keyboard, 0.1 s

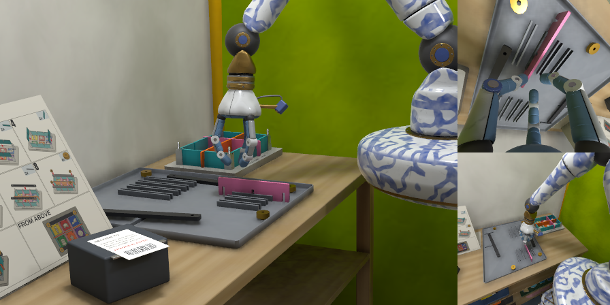R 4 399 1583, -8 98 -16, -45 -17 -88, 25, tips 0 -20 146, 18 10 147, -18 10 147. Base. Camera 1286, -1 24 97, 100 4 0

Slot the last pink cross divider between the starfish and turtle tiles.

> f1
